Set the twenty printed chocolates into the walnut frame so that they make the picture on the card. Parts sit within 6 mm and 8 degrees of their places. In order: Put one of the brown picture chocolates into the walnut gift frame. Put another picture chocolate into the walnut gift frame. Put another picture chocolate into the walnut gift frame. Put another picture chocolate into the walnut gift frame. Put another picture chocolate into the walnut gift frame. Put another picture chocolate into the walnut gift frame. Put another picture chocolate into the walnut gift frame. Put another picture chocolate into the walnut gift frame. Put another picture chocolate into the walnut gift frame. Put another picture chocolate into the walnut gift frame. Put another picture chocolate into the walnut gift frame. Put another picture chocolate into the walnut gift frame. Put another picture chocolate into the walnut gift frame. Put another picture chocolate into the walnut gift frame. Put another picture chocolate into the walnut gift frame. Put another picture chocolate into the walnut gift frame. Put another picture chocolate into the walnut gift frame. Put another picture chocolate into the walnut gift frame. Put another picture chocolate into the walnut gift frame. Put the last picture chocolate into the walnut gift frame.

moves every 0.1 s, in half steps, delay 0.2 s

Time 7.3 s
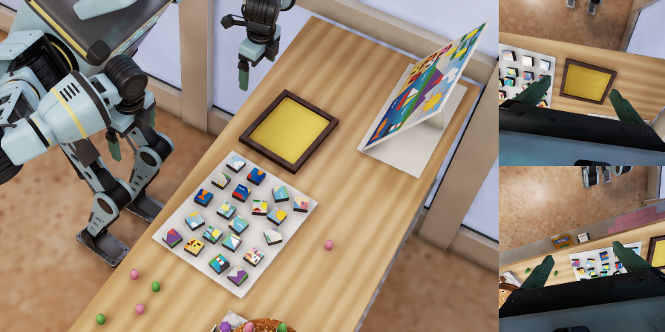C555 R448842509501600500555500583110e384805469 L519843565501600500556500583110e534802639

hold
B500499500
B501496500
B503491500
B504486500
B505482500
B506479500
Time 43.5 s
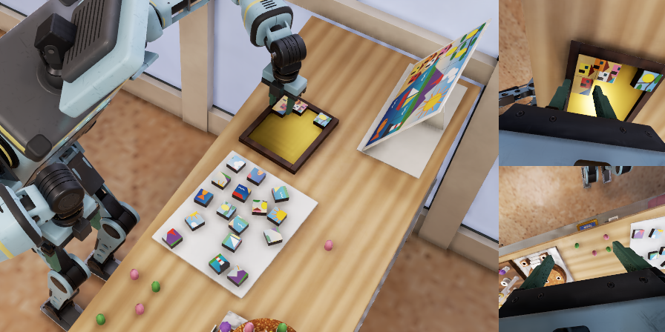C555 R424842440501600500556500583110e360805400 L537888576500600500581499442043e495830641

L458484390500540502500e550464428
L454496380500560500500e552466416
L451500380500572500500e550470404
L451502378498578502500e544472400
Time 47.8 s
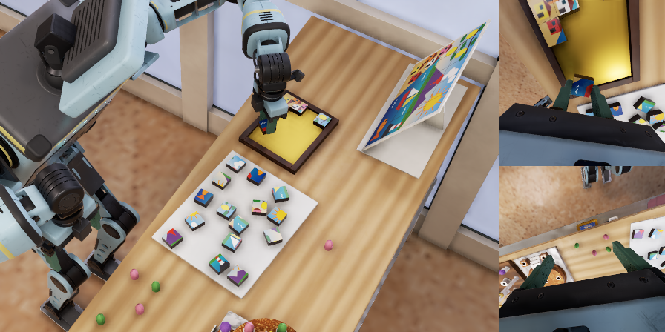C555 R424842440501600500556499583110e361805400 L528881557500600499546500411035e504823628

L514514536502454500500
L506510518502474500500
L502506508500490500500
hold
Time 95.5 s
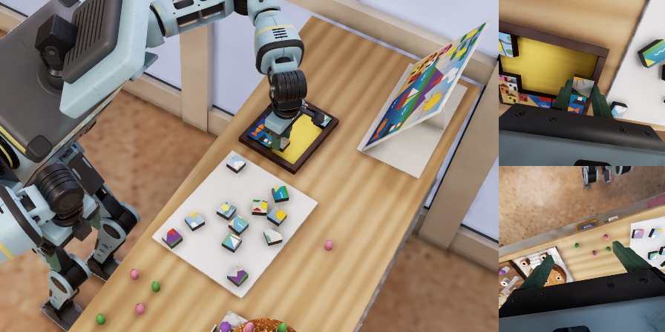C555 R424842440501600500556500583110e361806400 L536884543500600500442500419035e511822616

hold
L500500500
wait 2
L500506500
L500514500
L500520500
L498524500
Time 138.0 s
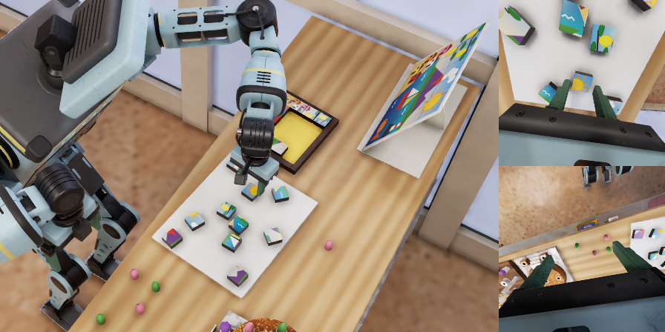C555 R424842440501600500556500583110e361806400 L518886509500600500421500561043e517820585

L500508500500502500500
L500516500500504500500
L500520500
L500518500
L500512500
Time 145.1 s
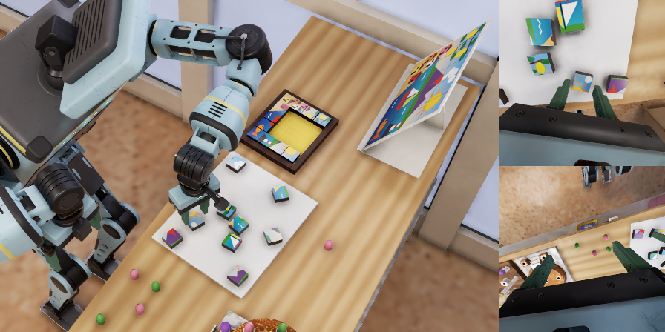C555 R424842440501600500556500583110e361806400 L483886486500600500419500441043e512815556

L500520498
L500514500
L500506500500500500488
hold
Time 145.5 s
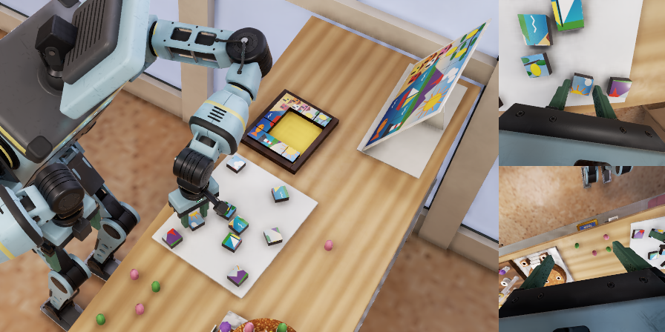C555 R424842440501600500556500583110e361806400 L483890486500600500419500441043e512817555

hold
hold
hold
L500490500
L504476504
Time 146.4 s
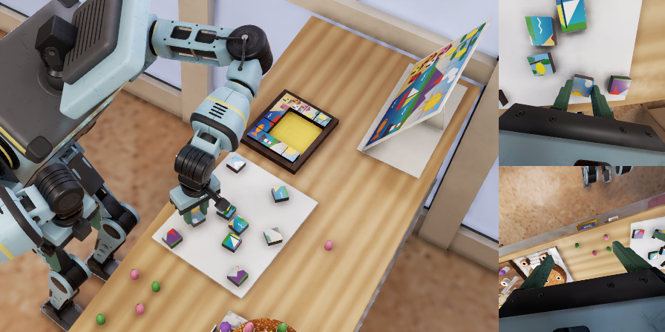C555 R424842440501600500556500583110e361806400 L485886488500600500420500441035e513815558

L598494584502438500500
L600500586502424500500
L600500586502418500500
L600500588502416500500e494502594
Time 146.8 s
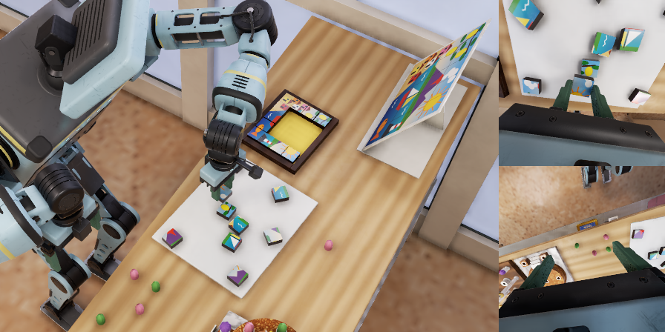C555 R424842440501600500556500583110e361806400 L502881503500600500441500419035e516813578

L600500586500414498500
L598500584500416498500
L594500580502416500500
L586502576502418500500
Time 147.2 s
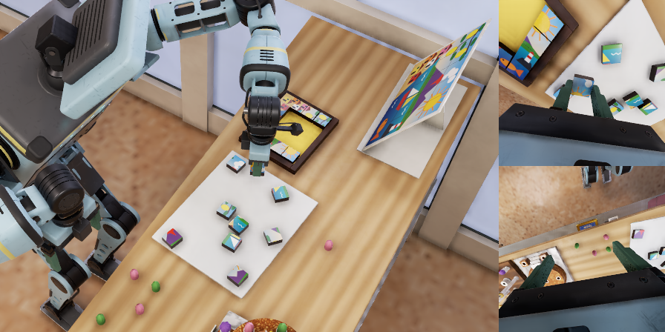C555 R424842440501600500556500583110e361806400 L523881523500600500501500400035e515814598

L574508564502424498500e490508538
L560512552502432498500e492504526
L542512536502448500500e496504514
L528512522500464500500e498504508
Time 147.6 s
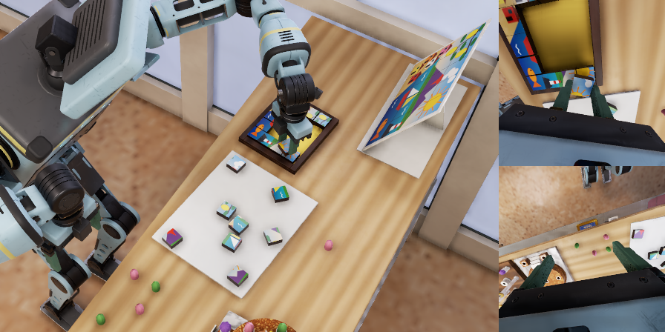C555 R424842440501600500556500583110e361806400 L542881539500600500559500419035e512817610

L516510512500478498500
L506506506500490500500
L500502502500498500500
L500500500
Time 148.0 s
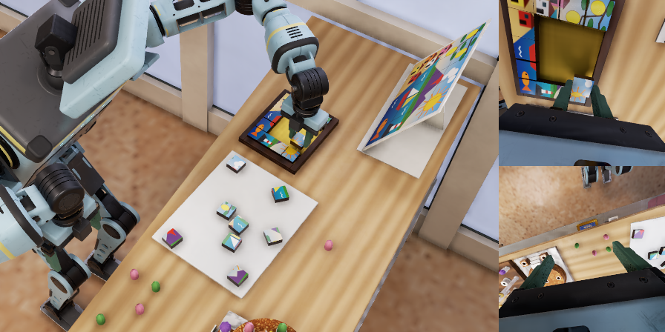C555 R424842440501600500556500583110e361806400 L549884545500600500580500440035e512818612

hold
hold
hold
L498506500
L498514498
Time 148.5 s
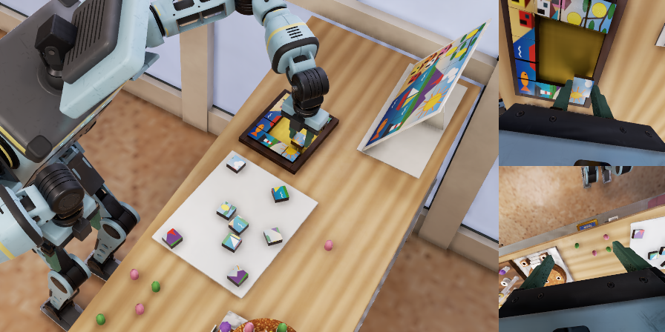C555 R424842440501600500556500583110e361806400 L549884545500600500581500441035e512818612

L500520500
L502522500
L500520496
L500516492
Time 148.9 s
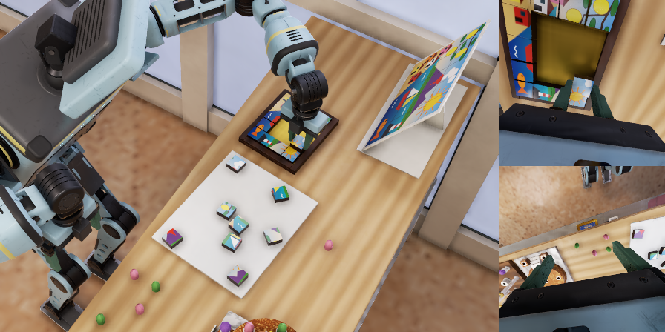C555 R424842440501600500556500583110e361806400 L549887545500600500581500441035e512819612

L500508494
L500504498500500500510
L500500498500502500508
L500500498
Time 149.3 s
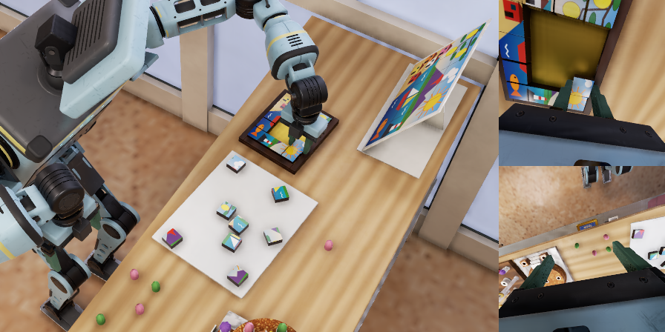C555 R424842440501600500556500583110e361806400 L549890544500600500581500441035e513820611

hold
hold
L500494500
L498484500
L490470498
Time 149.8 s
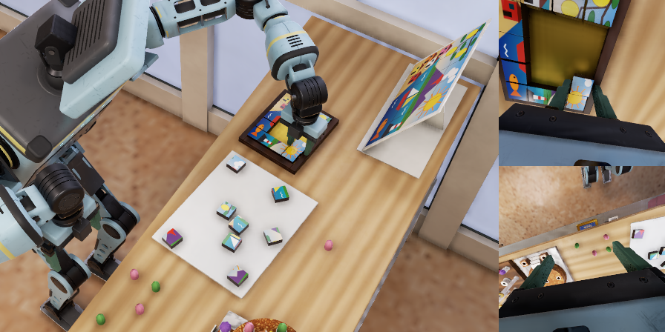C555 R424842440501600500556500583110e361806400 L549890544500600500580500441043e513820610

L476460492500506500500
L454466486500524500500
L434476480500546500500
L426488476500566500500e496488504
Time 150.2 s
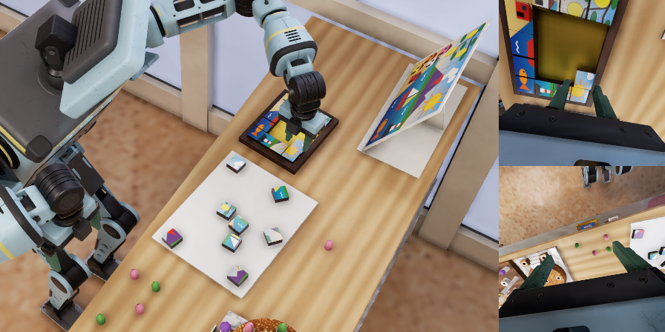C555 R424842440501600500556500583110e361806400 L546884543500600500579500439043e512819611

L424496474500578502500e500490494
L424498474500584502500e502494490
L424500474500588502500e504496486
L426506476500588500500e504496488
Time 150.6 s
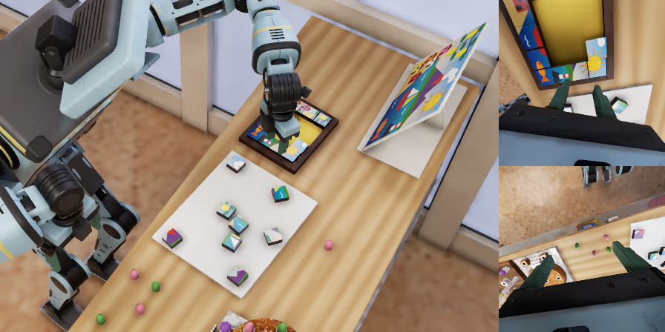C555 R424842440501600500556500583110e361806400 L531881538500600500544500410043e511816612

L432510478498586500500
L444514482500578502500
L456516486500570502500
L470516490500554502500
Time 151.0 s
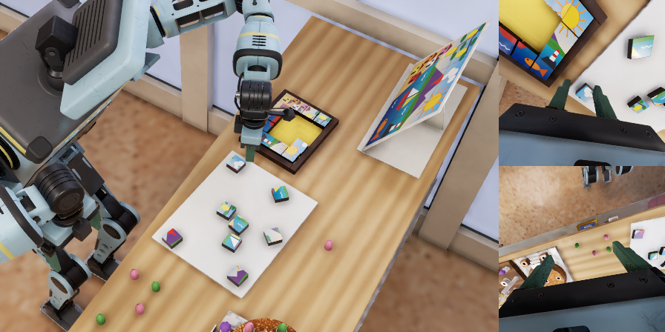C555 R424842440501600500556500583110e361806400 L515882533501600500480500402043e512816609

L482514494498538500500
L492510496498522500500
L496504500500510502500e500496496
hold
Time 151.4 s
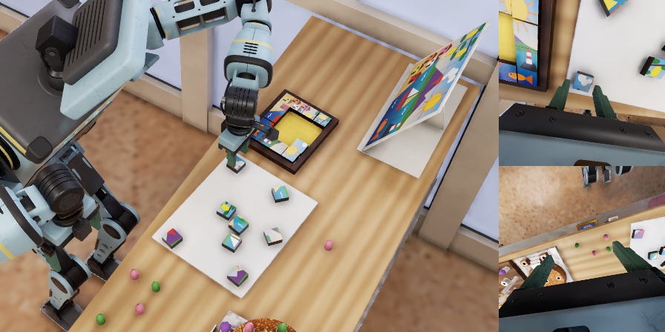C555 R424842440501600500556500583110e361806400 L508886530500600500441500419043e514818606

L500500500500502500500
hold
hold
hold
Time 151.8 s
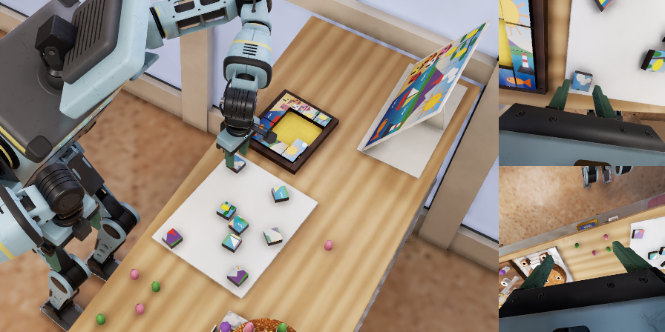C555 R424842440501600500556500583110e361806400 L508886530500600500437500422043e514817605

L500508500
L498518500
L498522500
L500520500
L500514500
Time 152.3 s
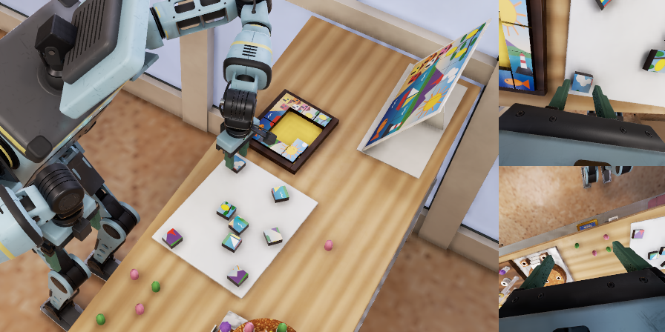C555 R424842440501600500556500583110e361806400 L508888530500600500437500422043e514818605

L500508500500500500487
hold
hold
hold
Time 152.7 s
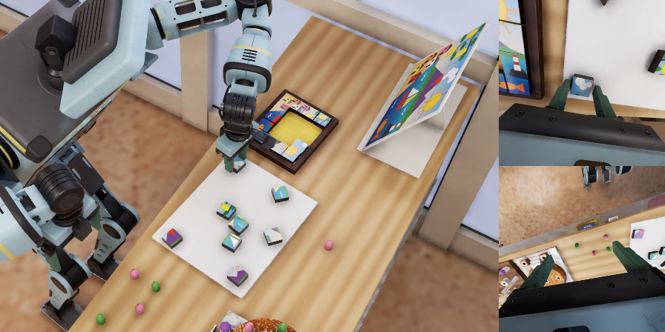C555 R424842440501600500556500583110e361806400 L507891530500600500437500422041e514819605

L500498500
L500490500
L504478500
L518462508500502500500
L538450518500508500500
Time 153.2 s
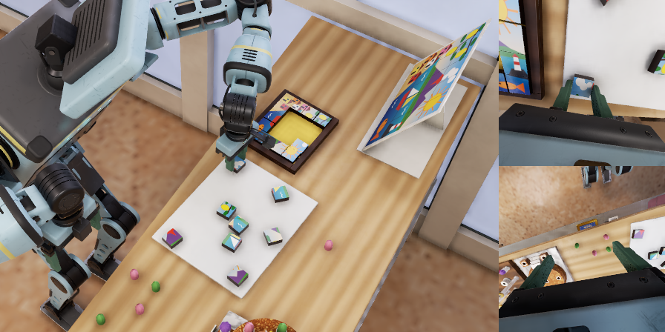C555 R424842440501600500556500583110e361806400 L507890530500600500437500422035e514819605

L568460532500530500500
L590480542500552500500e488506536
L596494544500566500500e488504536
L590498542500576500500
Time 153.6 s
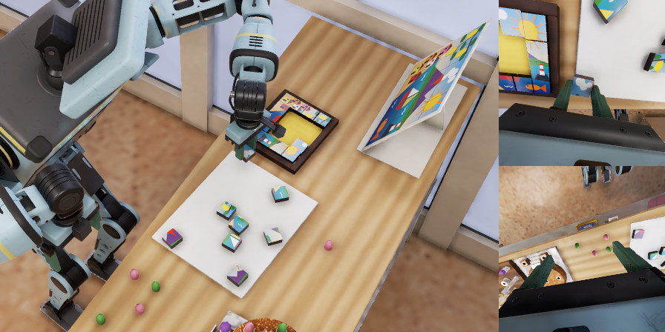C555 R424842440501600500556500583110e361806400 L516882534500600500429500430035e512818610

L584500540500582500500
L580502538500584498500
L576504536498586498500
L568508532498586500500e500506502
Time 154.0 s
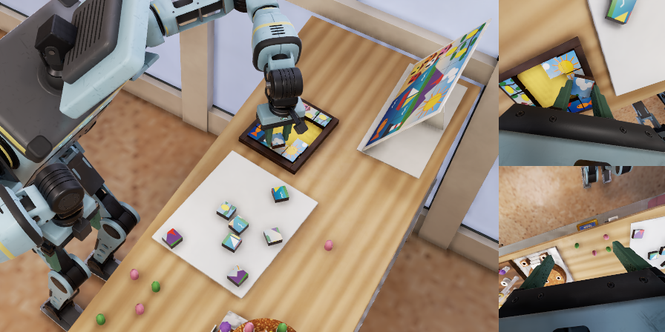C555 R424842440501600500556500583110e361806400 L535881544499600500403499477035e510820616

L560512528500580500500e502502496
L544512520500564498500
L528512514500546498500
L514506508500526500500
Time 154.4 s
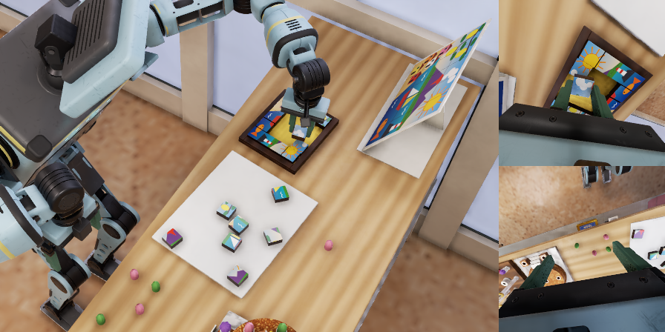C555 R424842440501600500556500583110e361806400 L550882551499600500408499538035e510822616

L506504502500512500500
hold
hold
hold
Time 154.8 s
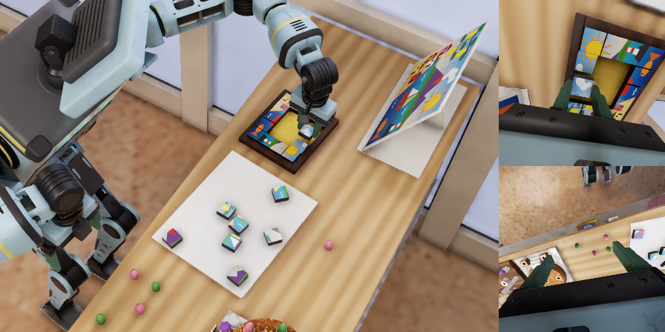C555 R424842440501600500556500583110e361806400 L554884553500600500419500558035e511823616

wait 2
L500506502
L498514502500498500500
L498520500
L500522498
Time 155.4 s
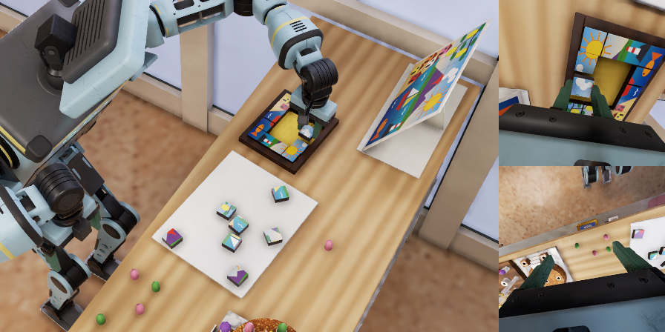C555 R424842440501600500556500583110e361806400 L554885553500600500419500558035e511823616

L502520496
L502516494
hold
L500504498500500500510
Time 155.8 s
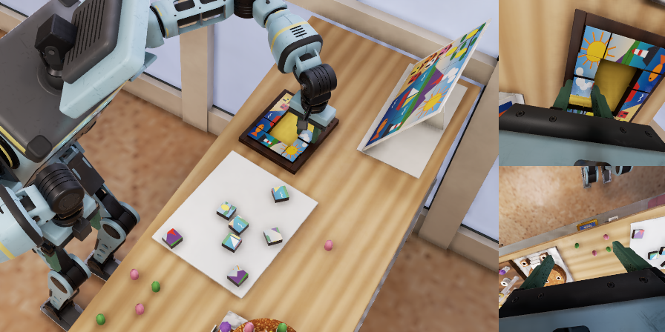C555 R424842440501600500556500583110e361806400 L554890553500600500418500558035e511825616

L500502498500500500508
hold
hold
L500498500
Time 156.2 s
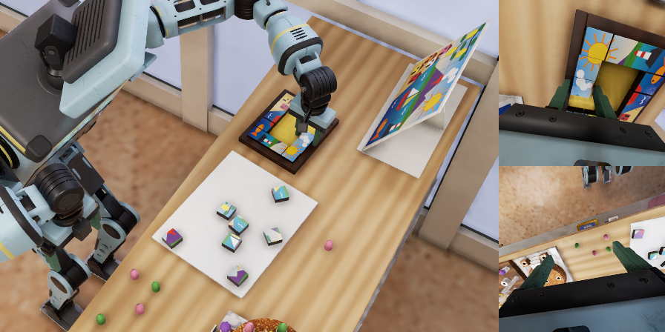C555 R424842440501600500556500583110e361806400 L555891552500600500418500558043e512825615

L500488500
L496476496
L478462478
L456456454500494500500
L432466426500476500500e508474468
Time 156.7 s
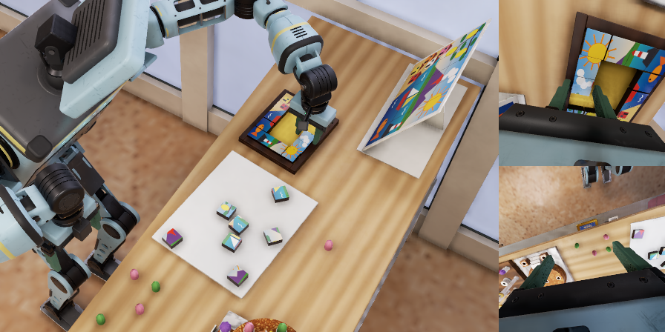C555 R424842440501600500556500583110e361806400 L554888552500600500418500558043e511824615

L416484410500456500500e512472452
L412496408500440500500
L416500412500428500500
L418500412500422500500
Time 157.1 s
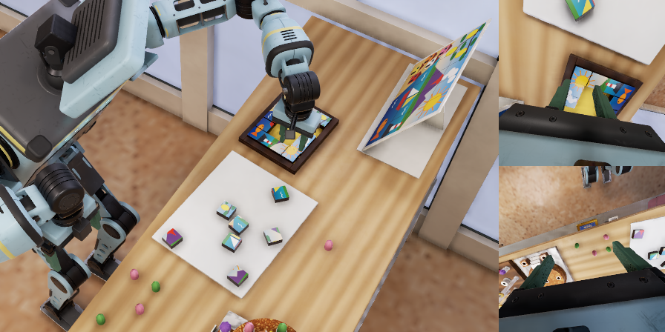C555 R424842440501600500556500583110e361806400 L541881537500600500410500543043e513819608

L416500410500420502500e508476422
L416502412500418502500
L420502414500418500500
L428506422500420500500
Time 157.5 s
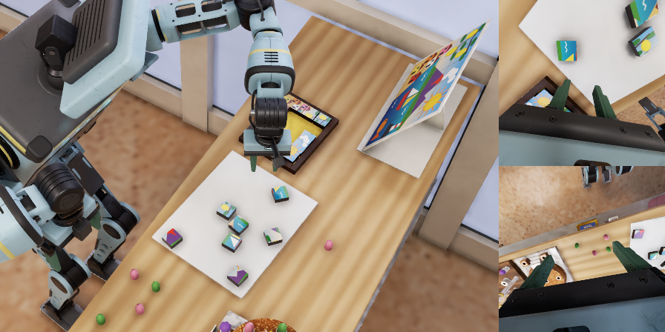C555 R424842440501600500556500583110e361806400 L523881517500600500401500488043e516815593

L438512434500424500500
L452518448500434500500
L468520466500450500500e492494456
L480516480500466500500
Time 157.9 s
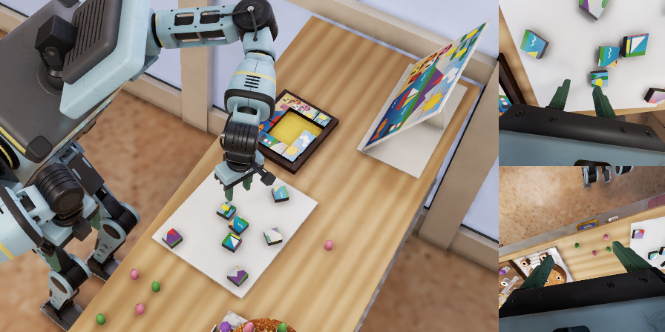C555 R424842440501600500556500583110e361806400 L507883500500600500425500434043e515812575

L492508490500482500500
L498504496500492500500
L500502500
hold
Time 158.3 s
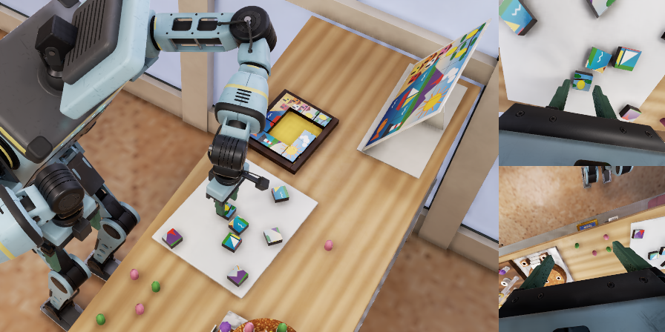C555 R424842440501600500556500583110e361806400 L502886495500600500445500416043e514812568

hold
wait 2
L500508500
L500516500500502500500
L500520500
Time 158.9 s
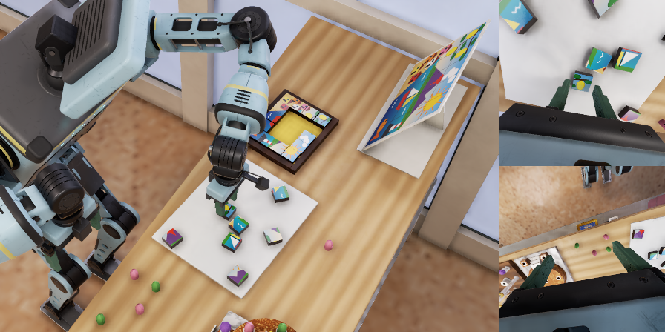C555 R424842440501600500556500583110e361806400 L502886495500600500446500416043e514812568

L500518500
L500512500
L500506500498500500488
hold
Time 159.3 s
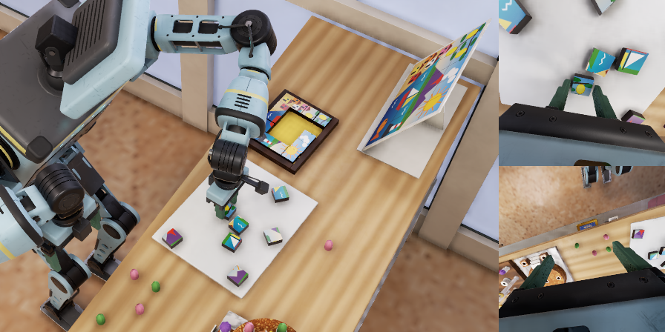C555 R424842440501600500556500583110e361806400 L502890495500600500446500416043e515814567

hold
hold
L500498500
L500490500
L502476504
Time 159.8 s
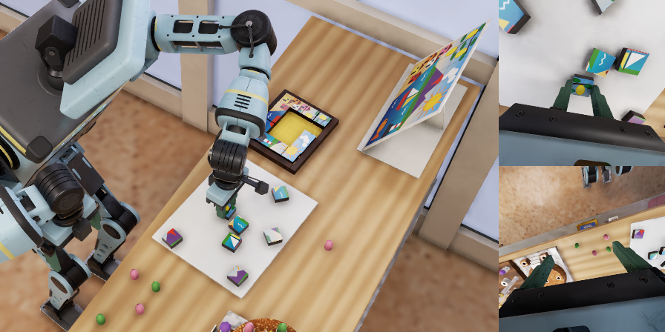C555 R424842440501600500556500583110e361806400 L502891495500600500446500416035e515814568

L516460518
L534450536
L558462564
L576480586502502500500
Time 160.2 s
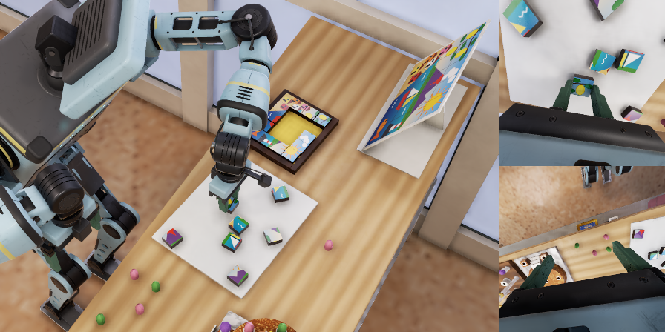C555 R424842440501600500556500583110e361806400 L505884497500600499446500416035e515812570

L586496596e502510598
L588500596500502500500e496512596
L588500596500502500500e490510592
L586500598
